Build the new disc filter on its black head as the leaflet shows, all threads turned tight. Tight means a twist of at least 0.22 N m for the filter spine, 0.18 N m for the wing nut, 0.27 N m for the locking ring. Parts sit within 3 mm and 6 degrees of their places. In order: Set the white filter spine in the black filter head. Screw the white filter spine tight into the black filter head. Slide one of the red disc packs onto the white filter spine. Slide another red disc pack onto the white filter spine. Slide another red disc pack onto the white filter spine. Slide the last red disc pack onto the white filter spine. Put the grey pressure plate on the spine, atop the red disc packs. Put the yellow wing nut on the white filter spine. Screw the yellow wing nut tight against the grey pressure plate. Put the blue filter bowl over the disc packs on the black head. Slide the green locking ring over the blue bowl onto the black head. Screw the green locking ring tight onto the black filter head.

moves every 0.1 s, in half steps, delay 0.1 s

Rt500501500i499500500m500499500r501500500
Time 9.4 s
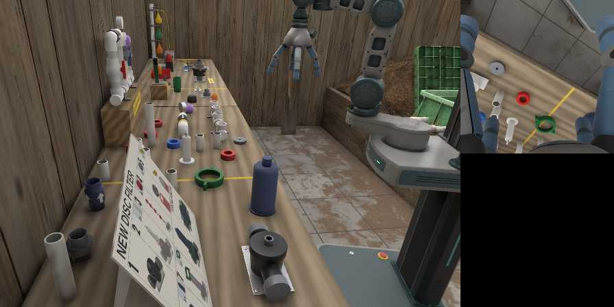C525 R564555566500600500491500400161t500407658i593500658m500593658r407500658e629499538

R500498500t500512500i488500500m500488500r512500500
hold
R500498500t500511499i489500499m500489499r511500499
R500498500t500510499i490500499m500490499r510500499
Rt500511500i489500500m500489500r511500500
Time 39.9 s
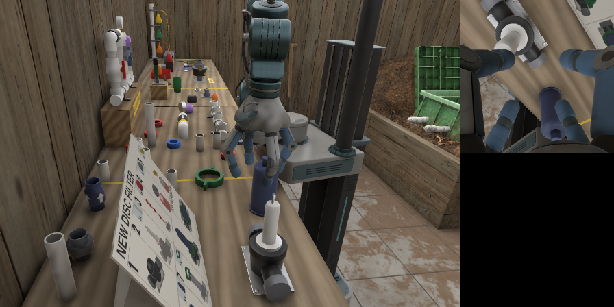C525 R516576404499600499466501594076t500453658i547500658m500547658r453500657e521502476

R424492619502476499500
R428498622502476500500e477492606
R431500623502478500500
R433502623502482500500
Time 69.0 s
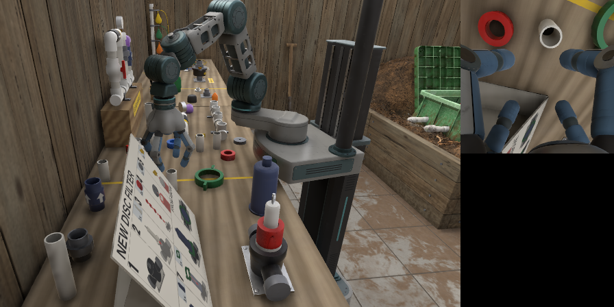C525 R455605460502600499596498472076t500452657i548500657m500547657r453500657e495508511

R422556497501504504500
R453542496
R483524496500504502500
R495508497500502502500
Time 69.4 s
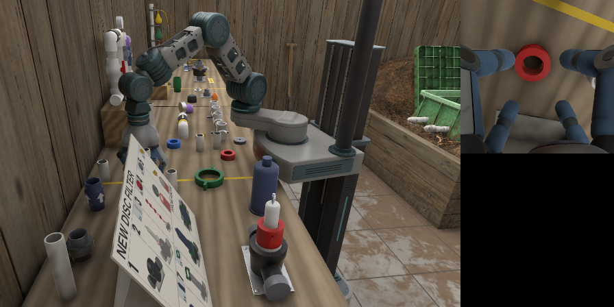C525 R438617461501600500595499470076t500452657i548500657m500547657r453500657e484517505

hold
hold
hold
R501522496t500504500i496500500m500496500r504500500
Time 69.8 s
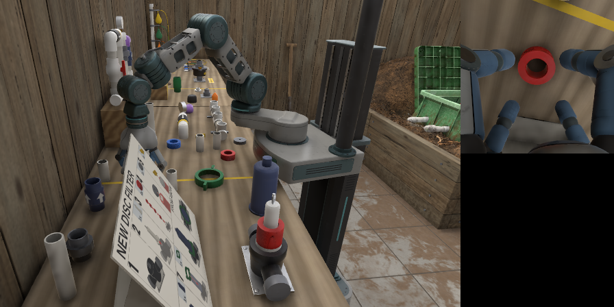C525 R437618461500600500595500469076t500452657i548500657m500547657r453500657e483518504

R501546496
R501558496t500501500i499500500m500499500r501500500
R500552498t500504499i494500499m500494499r506500499
R500540500t500504500i496500500m500496500r504500500
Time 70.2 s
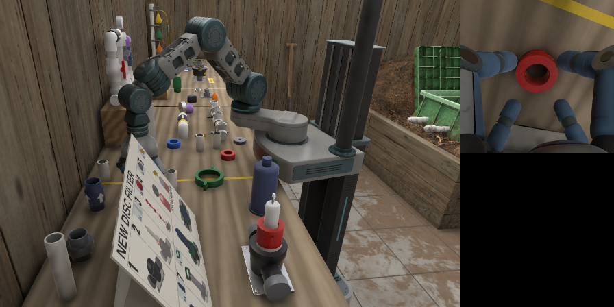C525 R438626460500600500595500469070t500456657i545500657m500544657r456500657e481521502

R500528500
R500514500t500503501i497500501m500497501r503500501
R500506500t500504501i496500501m500496501r503500501
Rt500504500i496500500r504500500
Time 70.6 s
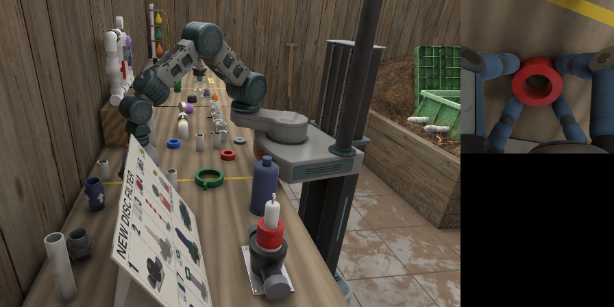C525 R438632460500600500595500469062t500460657i541500657m500540657r460500657e479523500

Rt500505500i495500500m500495500r505500500
Rt500506500i495500500m500494500r505500500
Rt500501500i499500500m500499500r501500500
Rt500503498i495500498m500494498r505500498
Rt500506497i490500496m500489496r510500497
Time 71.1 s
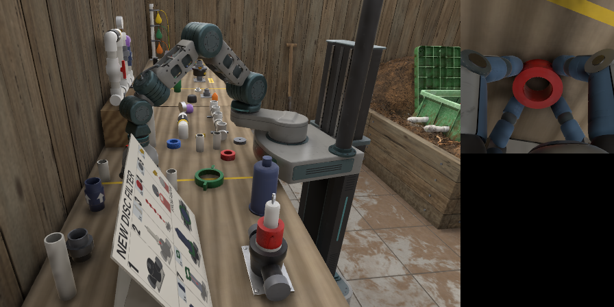C525 R438632460500600500595500469055t500464658i537500658m500537658r463500658e479523500

Rt500509497i486500495m500486495r513500496
R501480502i487500496r512500496
R507444506i488500496
R522408510
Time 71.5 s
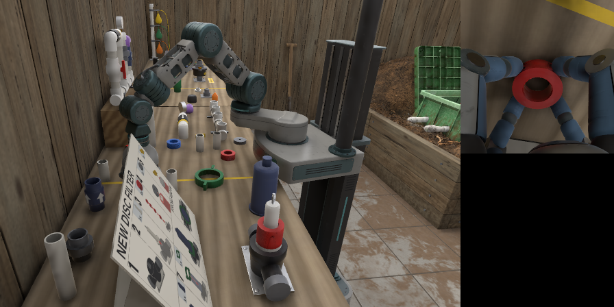C525 R438631460500600500595500469053t500464657i536500657m500536658r464500657e480523500

R544386515500498500500
R567380511500492500500
R585386497500488498500
R598400473500482498500
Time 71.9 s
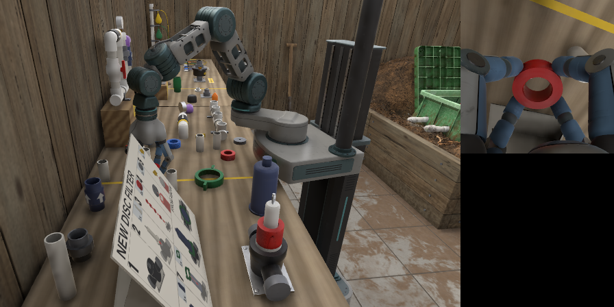C525 R446609463499600499596501471053t500464657i536500657m500536658r465500657e491511509

R602416448502476499500
R603430427502472499500
R601442412502470499500
R599452402500470498500
